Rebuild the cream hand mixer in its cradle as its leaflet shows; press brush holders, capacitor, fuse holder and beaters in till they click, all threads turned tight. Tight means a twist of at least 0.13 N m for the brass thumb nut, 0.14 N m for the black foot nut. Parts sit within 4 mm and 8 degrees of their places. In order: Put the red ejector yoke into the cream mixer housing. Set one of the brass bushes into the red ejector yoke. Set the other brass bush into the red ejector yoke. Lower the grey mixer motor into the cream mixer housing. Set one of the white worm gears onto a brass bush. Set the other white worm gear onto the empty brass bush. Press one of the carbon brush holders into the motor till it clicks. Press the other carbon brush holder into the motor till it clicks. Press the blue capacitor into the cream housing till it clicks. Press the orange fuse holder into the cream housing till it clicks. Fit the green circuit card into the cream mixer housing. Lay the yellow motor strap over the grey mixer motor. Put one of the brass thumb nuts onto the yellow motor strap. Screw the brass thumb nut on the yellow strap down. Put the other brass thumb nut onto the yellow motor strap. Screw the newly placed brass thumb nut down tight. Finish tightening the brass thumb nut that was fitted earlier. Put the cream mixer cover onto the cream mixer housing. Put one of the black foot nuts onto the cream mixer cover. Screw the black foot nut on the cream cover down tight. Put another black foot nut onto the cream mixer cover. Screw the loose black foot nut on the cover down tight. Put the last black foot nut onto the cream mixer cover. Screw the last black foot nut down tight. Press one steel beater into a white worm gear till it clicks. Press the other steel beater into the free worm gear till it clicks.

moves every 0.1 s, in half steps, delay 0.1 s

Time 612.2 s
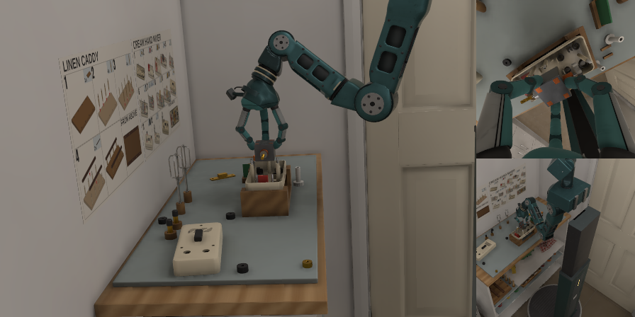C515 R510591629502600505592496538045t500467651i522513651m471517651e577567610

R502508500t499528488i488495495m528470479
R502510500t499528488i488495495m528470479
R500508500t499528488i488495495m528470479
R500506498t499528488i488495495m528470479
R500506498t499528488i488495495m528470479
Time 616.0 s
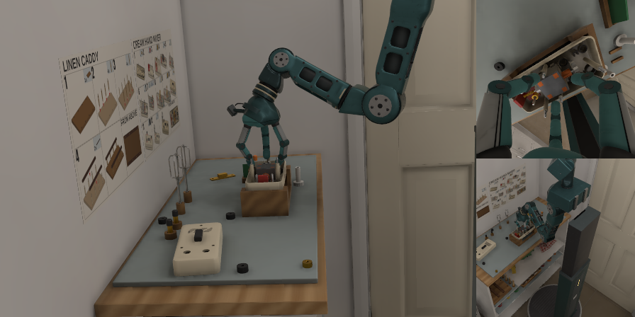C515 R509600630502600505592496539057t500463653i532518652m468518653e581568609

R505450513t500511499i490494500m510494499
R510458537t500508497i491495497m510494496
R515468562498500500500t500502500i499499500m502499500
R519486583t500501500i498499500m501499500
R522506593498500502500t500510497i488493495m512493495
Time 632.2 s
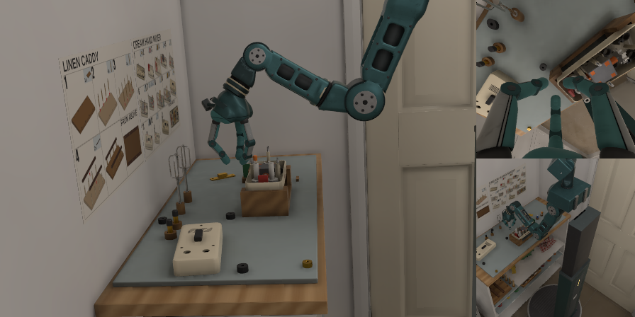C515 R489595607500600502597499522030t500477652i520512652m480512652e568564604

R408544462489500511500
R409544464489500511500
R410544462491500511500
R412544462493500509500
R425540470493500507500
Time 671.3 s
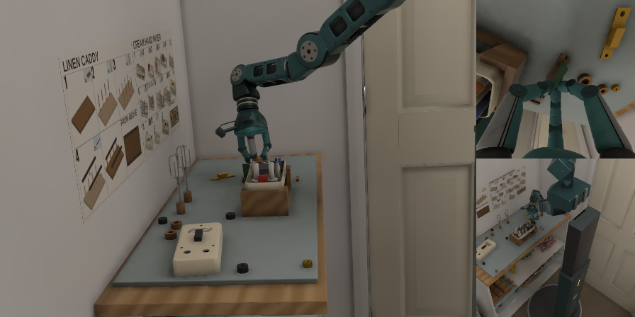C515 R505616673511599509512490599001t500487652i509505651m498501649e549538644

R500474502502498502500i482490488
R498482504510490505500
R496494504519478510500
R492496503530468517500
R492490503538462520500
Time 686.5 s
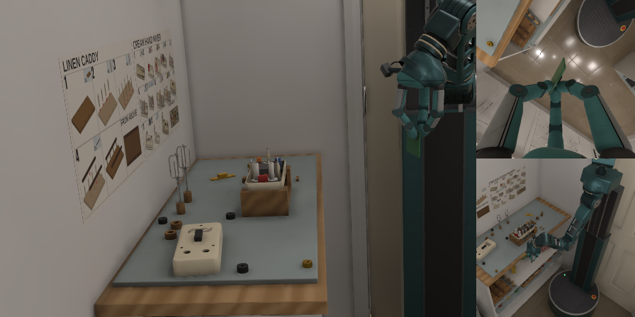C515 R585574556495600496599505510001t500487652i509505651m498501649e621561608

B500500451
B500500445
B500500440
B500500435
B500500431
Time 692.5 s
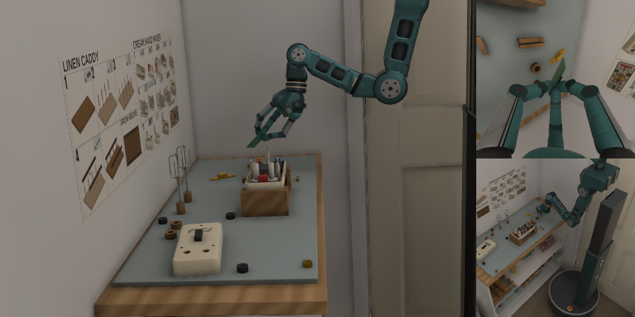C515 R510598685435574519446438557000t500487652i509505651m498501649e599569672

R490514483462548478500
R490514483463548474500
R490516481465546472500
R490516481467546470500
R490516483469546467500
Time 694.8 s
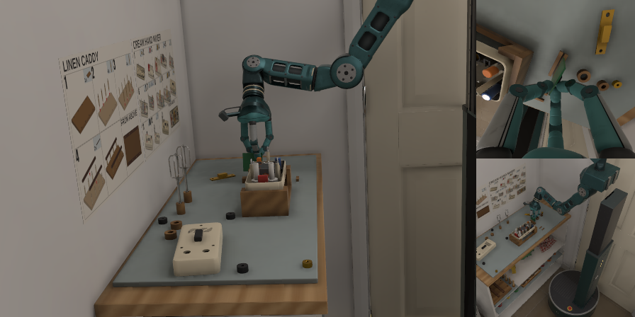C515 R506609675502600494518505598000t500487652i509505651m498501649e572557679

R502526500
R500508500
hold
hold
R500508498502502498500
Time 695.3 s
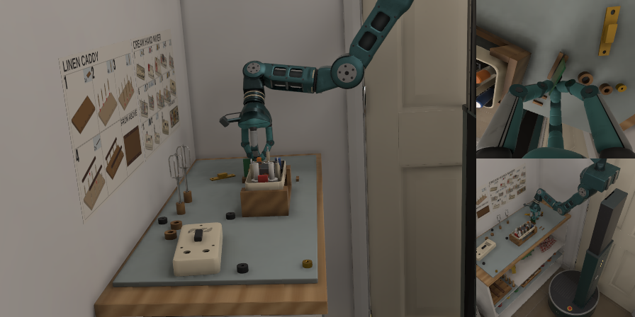C515 R506614675502600494518505598000t500487652i509505651m498501649e572557679

R500512496502504498500
R500516496
R500520498
R500526500
R500528500
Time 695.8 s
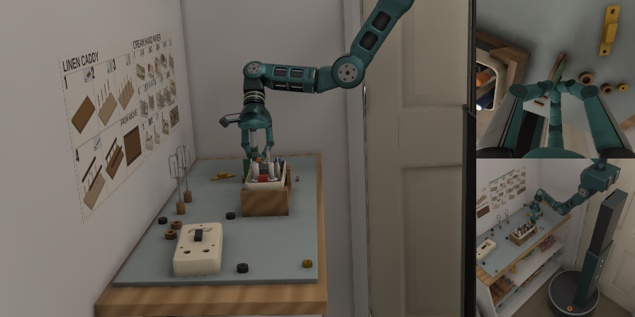C515 R506614674502600495520504598000t500487652i509505651m498501649e572557679

R500528498
R502526498
R502522498
hold
hold
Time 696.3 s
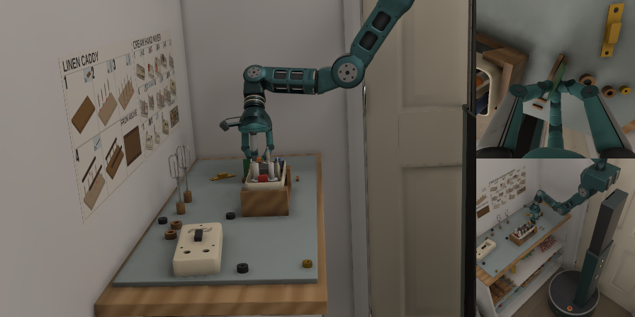C515 R506617675501600495520504598000t500487652i509505651m498501649e572557679

R502508498
R502494498
R500480498
R500472498
R502478500
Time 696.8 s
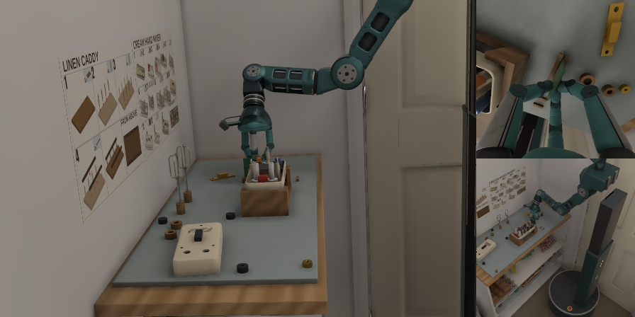C515 R506615674503600495520504598000t500487652i509505651m498501649e572558679

hold
hold
hold
hold
hold
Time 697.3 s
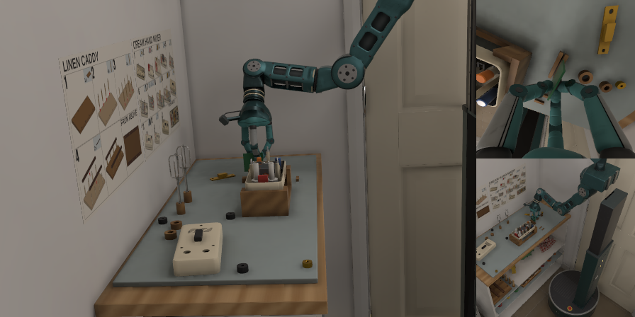C515 R506612674503600495520504598000t500487652i509505651m498501649e572557679

R498506500505502489500
R498512498508504479500
R496510498506504485500
hold
hold
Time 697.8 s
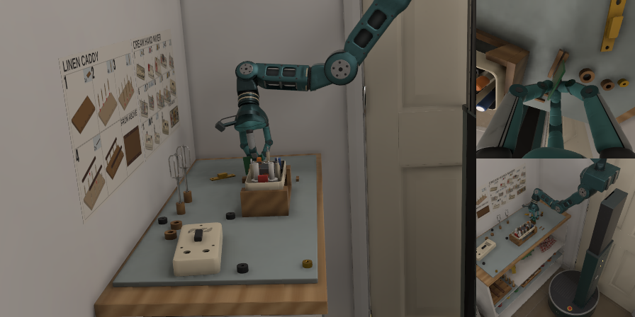C515 R506614674513599499522498597000t500487652i509505651m498501649e567554679

hold
hold
hold
R500506500497498510500
R500512502492498519500
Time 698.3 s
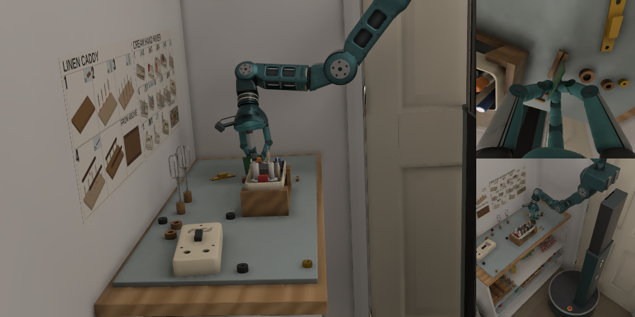C515 R506614674513599499522498597000t500487652i509505651m498501649e567554679

R502514502492500515500
R500512502497500506500
R500512500
R500516498
R500522498
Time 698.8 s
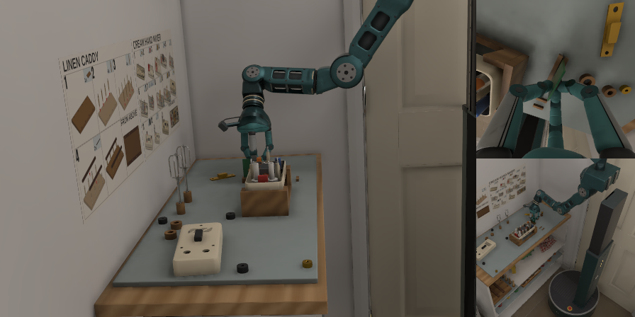C515 R505616674503600495521504598000t500487652i509505651m498501649e571557679

R500526500
R500526500
hold
hold
R500512498
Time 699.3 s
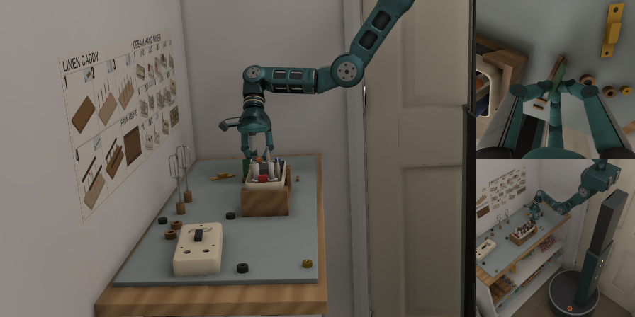C515 R506617674502600495521505598000t500487652i509505650m498501648e571556679

R500498498
R500486498
R500474500
R502478500
hold
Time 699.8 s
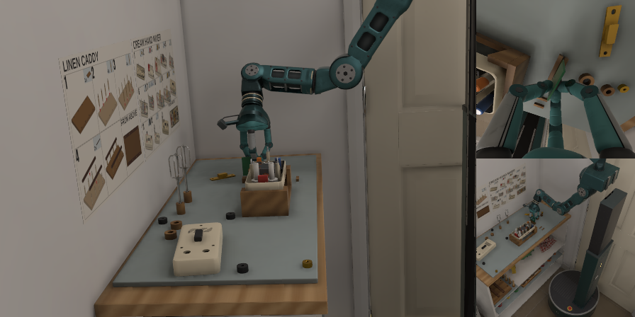C515 R505614674503600495521504598000t500487652i509505651m498501649e572557679

hold
hold
hold
hold
R502508500
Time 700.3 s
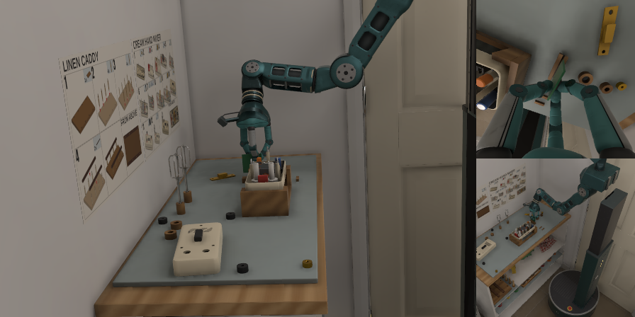C515 R505613674503600495521504598000t500487652i509505651m498501649e572557679

R502514500
hold
hold
hold
hold
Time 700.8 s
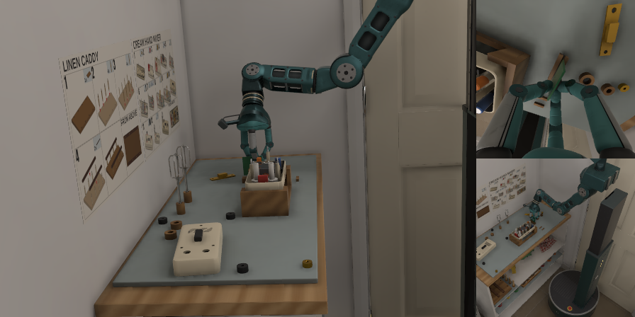C515 R506615674503600495521504598000t500487652i509505651m498501649e572557679

R500506500
R500510500498500500500
R500510500
R500510500
R500514500
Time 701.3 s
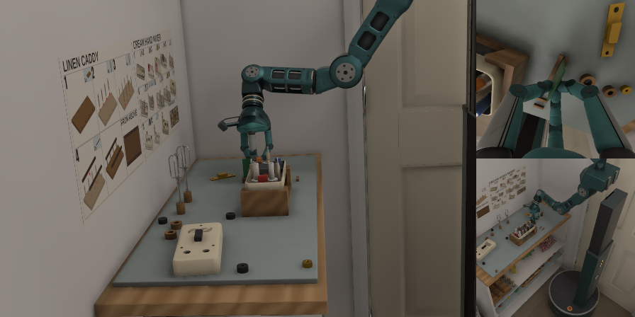C515 R505616674503600494521505598000t500487652i509505651m498501649e571557679

R500514500
R500512500
R500512500
R500508500
hold
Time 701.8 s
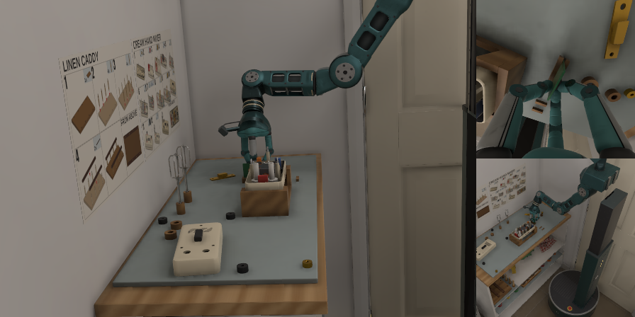C515 R505620674504600494521505598000t500487652i509505651m498501649e571556679

hold
Rt500508496i491495495m507496495
R500498500t500499500i499500500m501500500
Ri501500500m499500500
R500498500t500499500i501501500m498501500
R500496500t500499499i501501499
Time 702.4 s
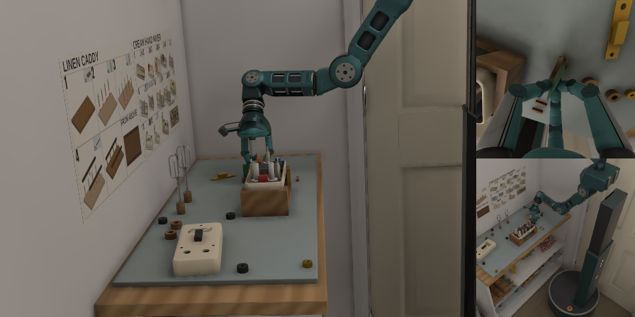C515 R505620674503600494521505598003t500484653i510506652m498501649e571557679

R500490500t500498499i502501499m498501499
R500476500t500496499i503502500m490506501
R500466500t500496500i504502501m486508503
R500476500t500498500m489506503
Rt500501500i503501501
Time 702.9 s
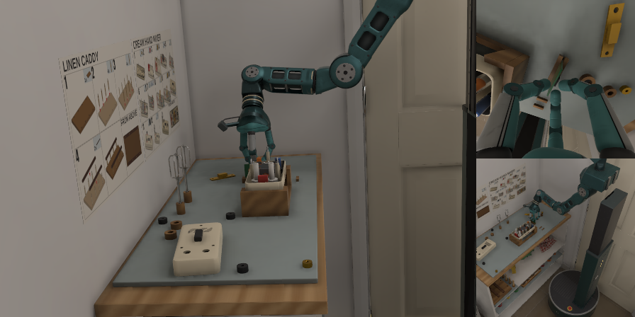C515 R505615674503600494521505598015t500480652i513508651m490506650e571557679

Rt500501501
R500500500m499500501
R500498500t500498501i503502501m498501501
R498490500500502500500t500498500
R496482498502510500500
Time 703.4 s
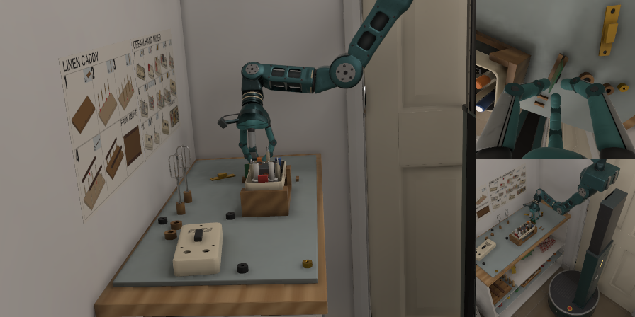C515 R505614674503600494522505598022t500480653i517510652m483510652e571557679

R492482497504530502500
R490488497504550504500
R488492497504560504500
R488494497504562504500
R488494497503560506500
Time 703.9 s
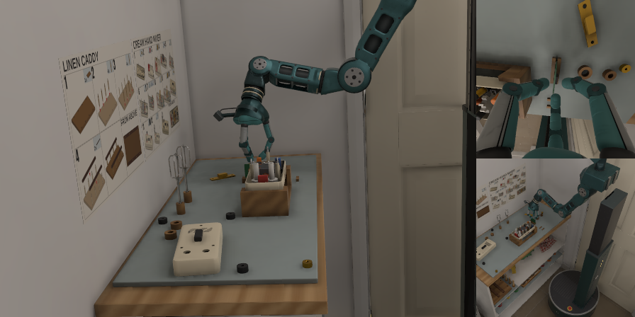C515 R503610674500600497556503582025t500479653i518511653m483510652e576560677

R487494495503560506500
R485498494503560506500
R485500494501556506500
R488508497499538506500
R496514500500516502500
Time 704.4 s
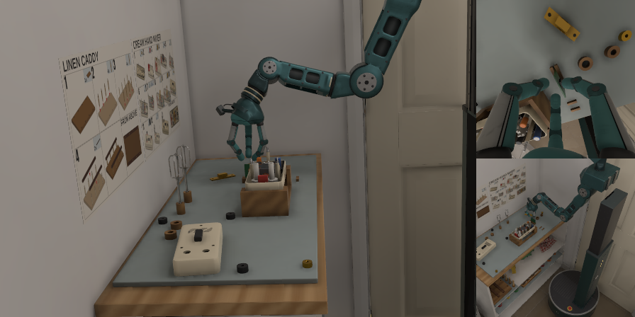C515 R499610673494600500590506542025t500479653i518511653m482510652e583563673

R500512500
hold
hold
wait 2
R500516500t500503500i497498500m502499500
R502530500t500505500i495497500m504498500
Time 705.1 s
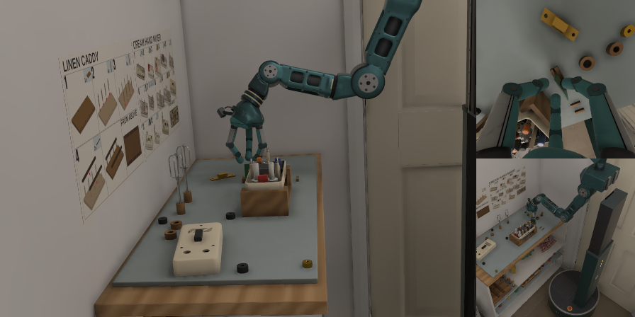C515 R498612673493600501592506539025t500479653i518511653m482510652e584564672

R502526498500502500500t500505500
R500514500t500505500i495497500m504497500
Rt500505500i495497500m504497500
Rt500505500i495497500m504497500
Rt500505500i495497500m505497500
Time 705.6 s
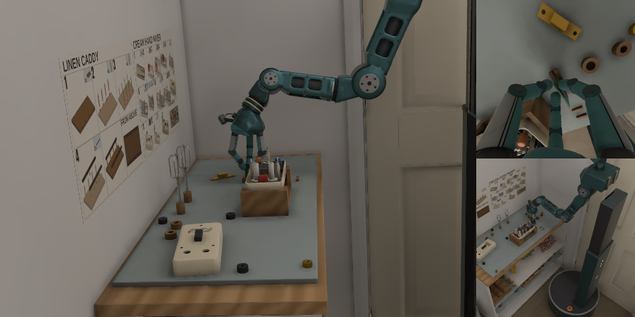C515 R498617672493600501592506538012t500486653i512507653m487507653e584564672

Rt500505500i494497500m505497500
Rt500501500i499499499m505497500
Rm506497499
Rt500507497i489494494m508495495
Rt500513493i481489489m515492489
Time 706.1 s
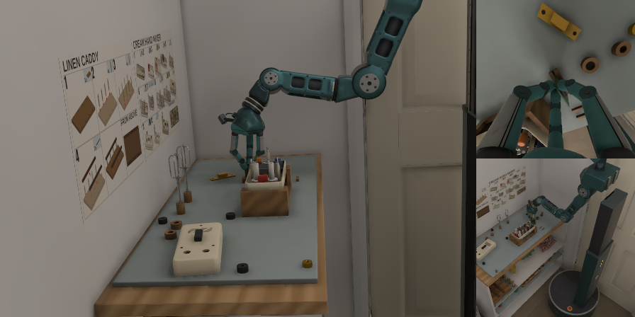C515 R499616673493600501592506538005t500489653i511506654m492505654e584564672

Rt500518490i475486483m520489484
Ri476486484
Rt500515491m518489486
hold
hold
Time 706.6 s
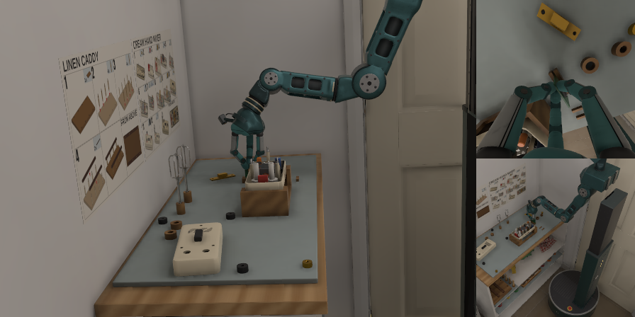C515 R499617673493600501592506538000t500493651i509505653m494503652e584564672

R500498498
R500492498
R502486500
R500478500
R500472500
R500468496
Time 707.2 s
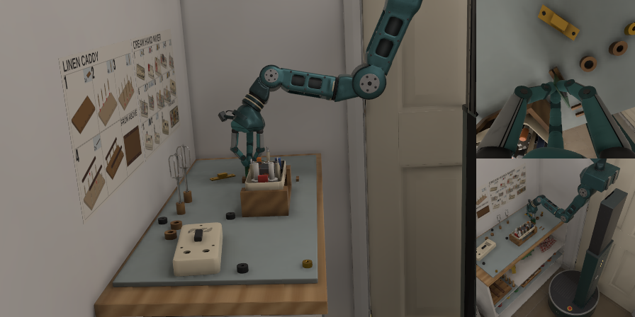C515 R499614673493600501592506538000t500493651i509505653m494503652e584564672

R503464492
R506444479
R510422463
R513410451500498500500
R516410445
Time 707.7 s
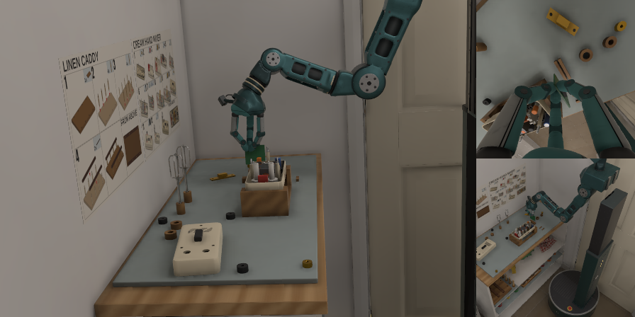C515 R500600668493600501592506539000t500493651i509505653m494503652e583564670

R519422436
R522438428
R522466424
R522494428
R515512453
